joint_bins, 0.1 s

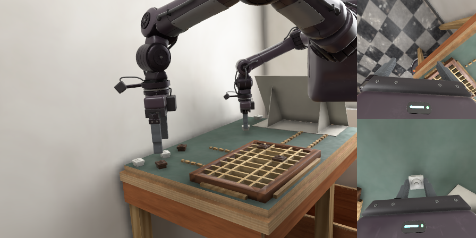R joints 98 75 -120 93 -67 1 -85, 426 -448 70, 0 0 -100, 23 -97 0, 37. L joints 136 56 -142 99 -75 21 143, 477 372 237, 0 0 -100, 31 -95 0, 110. Torso joints 763. Base. Camera 128 1055 462, 39 -89 -22, -92 -38 -8

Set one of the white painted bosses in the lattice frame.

132 131 132 137 120 126 139 62 128 128 128 128 128 128 128 255 128 128 128 128
